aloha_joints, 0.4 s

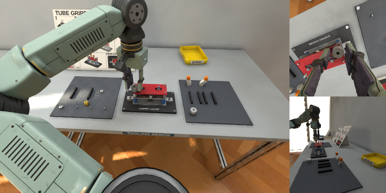R joints -67 104 66 115 66 105 150, 618 43 974, 0 0 -100, 42 91 0, 33. Torso joints 591. Base. Camera 236 1 1320, 68 1 -73, 1 -100 0
[-1.163, 1.821, 1.143, 2.005, 1.155, 1.836, 2.625, 0.28, 0.591, 0.000, 0.000, 0.000]

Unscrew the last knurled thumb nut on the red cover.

[-1.201, 1.914, 1.198, 2.003, 1.099, 1.747, 2.142, 0.16, 0.590, 0.000, 0.000, 0.000]
